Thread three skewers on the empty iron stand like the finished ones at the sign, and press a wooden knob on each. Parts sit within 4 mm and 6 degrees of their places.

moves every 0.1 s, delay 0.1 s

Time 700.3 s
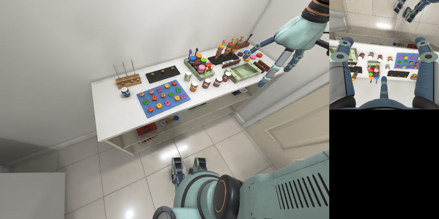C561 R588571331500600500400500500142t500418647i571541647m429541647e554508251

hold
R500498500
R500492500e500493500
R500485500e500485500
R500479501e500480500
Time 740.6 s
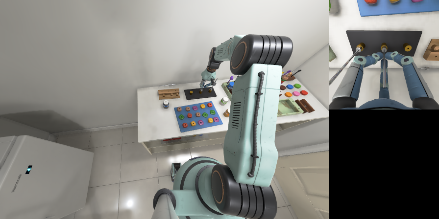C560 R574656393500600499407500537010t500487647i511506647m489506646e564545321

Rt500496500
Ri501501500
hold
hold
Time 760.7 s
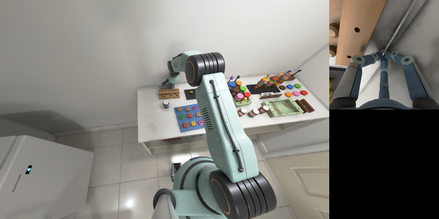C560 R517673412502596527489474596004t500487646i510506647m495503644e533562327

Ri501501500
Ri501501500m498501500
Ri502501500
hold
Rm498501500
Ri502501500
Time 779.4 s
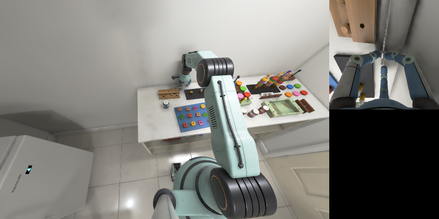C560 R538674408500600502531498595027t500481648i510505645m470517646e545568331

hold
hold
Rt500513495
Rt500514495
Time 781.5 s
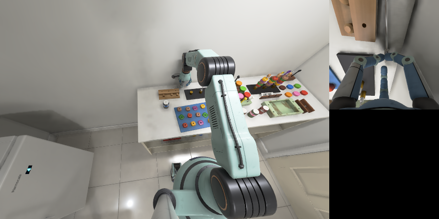C560 R538672408500600502531498595018t500493644i508504644m470517646e545567331

Rt500491502i506504502
Rt500490501i507504501
Ri507504501
Rt500495501i505503501
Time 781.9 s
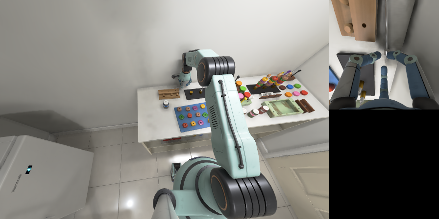C560 R538672408500600502531498595030t500482646i515508646m470517646e545567331

hold
hold
hold
R502501502504497501500
R503502504507495501500
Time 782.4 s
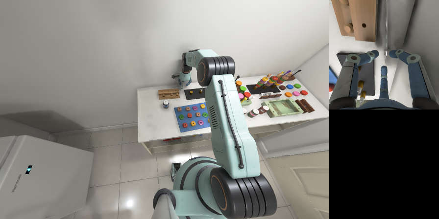C560 R538672408500600502531498595037t500477647i519511646m470517646e545567331

R502503503505497501500
R500506501
R500507500
R500507500
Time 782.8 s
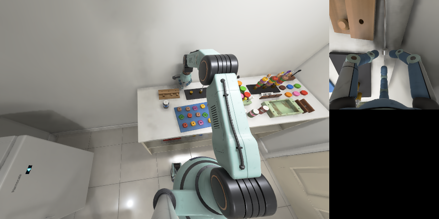C560 R539673409499600508527493596037t500477647i519511646m469517646e546565331

R500506500
R500504500
R500502499
R500501499499501500500
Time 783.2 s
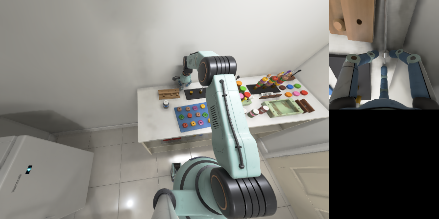C560 R539676409498600508527493596037t500477647i519511646m469517646e546566331

R500500499497501500500
R500500499497501499500
R501501498498502499500
R500501498498502500500
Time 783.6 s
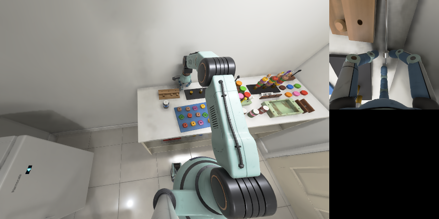C560 R539676409499600505528495596037t500477647i519511646m469517646e546568331

R501500498497501500500
R501500499497501500500
hold
R500500500
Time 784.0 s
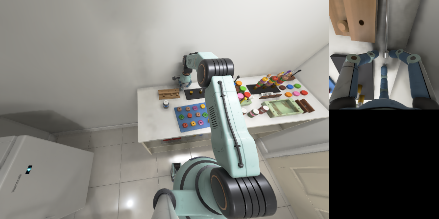C560 R539676408499600501530499595037t500477647i519511646m469517646e546570332

hold
hold
hold
R499501501
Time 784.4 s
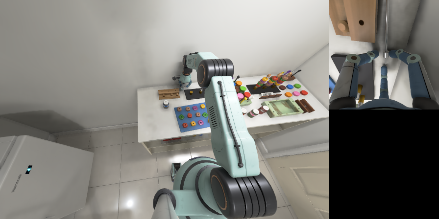C560 R539676408499600501531499595037t500477647i519511646m469517646e546570332

R499501502
hold
hold
hold
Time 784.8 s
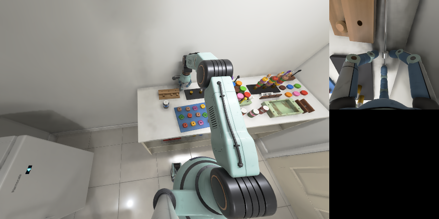C560 R539676408499600501531499595037t500477647i519511646m469517646e546571332

Rt500504501i496498500
hold
Rt500505501i496498501
Rt500507499i496498500
Rt500507498i496498500
